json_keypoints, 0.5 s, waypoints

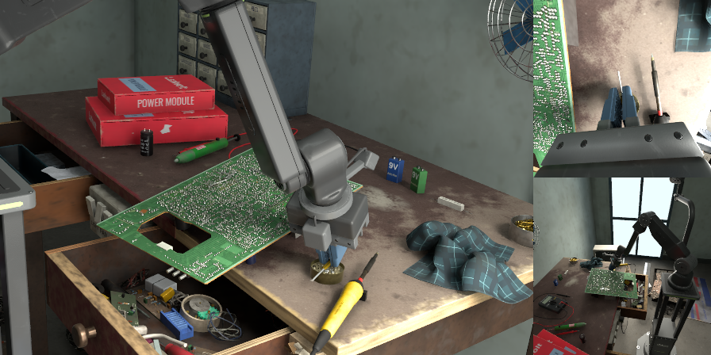R 464 -221 37, 40 20 -89, 44 -90 0, 6. Camera -175 -881 489, 57 74 -36, 80 -59 6
{"arm": {"points": [415.6, -244.6, 143.9, 458.3, -208.8, 36.8, 469.8, -232.3, 36.7]}}

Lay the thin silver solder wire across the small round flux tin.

{"arm": {"points": [416.1, -244.3, 143.6, 455.2, -202.2, 36.2, 473.5, -239.0, 36.3]}}
